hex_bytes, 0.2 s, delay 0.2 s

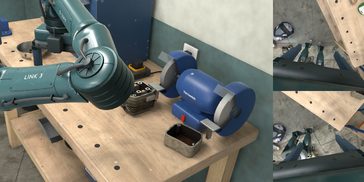R -162 407 734, 0 100 0, 99 0 -15, 110. L -470 433 974, 0 100 0, 99 0 -15, 110. Camera 725, 4 52 85, 100 -7 0

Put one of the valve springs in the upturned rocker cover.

8007FF880800800800000800800874800800800000
